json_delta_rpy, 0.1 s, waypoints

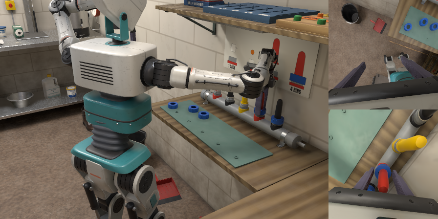R 481 -493 103, 0 0 -100, 100 -4 0, 64. L 328 196 325, 0 0 -100, 0 -100 0, 128. Base. Camera -879 -827 718, 76 49 -42, 54 -84 -1

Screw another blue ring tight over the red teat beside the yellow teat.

{"right": {"position": {"x": 0.5, "y": 0.0, "z": 0.3}, "rotation": {"roll": -0.1, "pitch": 0.0, "yaw": -29.9}, "grip": 0.36}, "left": {"position": {"x": -0.4, "y": 0.7, "z": -0.6}}, "base": {"forward": -0.3, "left": 0.0, "turn_left": 0.0}}
